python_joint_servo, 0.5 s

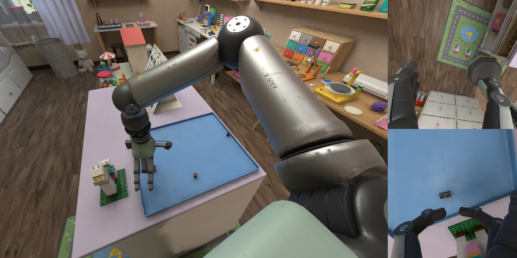R joints 112 19 -120 103 -63 15 22, 513 -82 71, 0 1 -100, -87 50 0, 21, tips 0 -20 129, 23 102 129, 0 19 131, -23 103 129. L joints -7 139 -12 100 -58 44 -160, 422 557 250, 0 0 -100, 0 -100 0, 126, tips 0 76 145, 23 -74 147, 0 -74 147, -23 -74 147. Torso joints 643. Base. Head -32 43. Camera 125 -41 594, 62 -38 -69, -52 -85 0
right.servo_j([1.961, 0.329, -2.094, 1.791, -1.102, 0.270, 0.384])
right.gripper.move(0.021)
right.move_thumb(0.000, -0.020, 0.129)
right.move_index(0.023, 0.102, 0.129)
right.move_middle(0.000, 0.019, 0.131)
right.move_ring(-0.023, 0.103, 0.129)
left.servo_j([-0.127, 2.421, -0.217, 1.738, -1.007, 0.763, -2.784])
left.gripper.move(0.126)
left.move_thumb(0.000, 0.076, 0.145)
left.move_index(0.023, -0.074, 0.147)
left.move_middle(0.000, -0.074, 0.147)
left.move_ring(-0.023, -0.074, 0.147)
torso.move(0.643)
base.move(0.000, 0.000, 0.000)
head.move(-0.550, 0.759)

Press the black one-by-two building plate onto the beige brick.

right.servo_j([1.896, 0.311, -2.186, 1.719, -1.015, 0.230, 0.181])
right.gripper.move(0.023)
right.move_thumb(0.000, -0.021, 0.130)
left.servo_j([-0.125, 2.422, -0.219, 1.739, -1.008, 0.763, -2.785])
